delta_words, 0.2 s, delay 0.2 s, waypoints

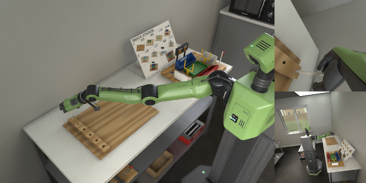R -375 939 951, -34 75 57, -86 0 -50, 34, tips 15 22 124, 21 71 126, 4 72 125, -12 73 121. Base. Camera 1917, 0 65 76, 100 0 0

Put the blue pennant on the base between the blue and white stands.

R left 1 down 6 near 8 tipaway 0 close 11t500506500i500494500m500494500r500493500
